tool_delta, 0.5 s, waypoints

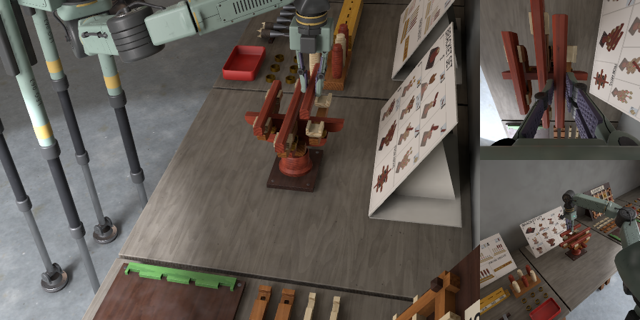R 98 701 1159, -1 100 1, 97 1 -25, 19. Base. Camera 939, -5 61 79, 100 8 0

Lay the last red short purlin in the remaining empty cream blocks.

R489515530498500501481 B500499500
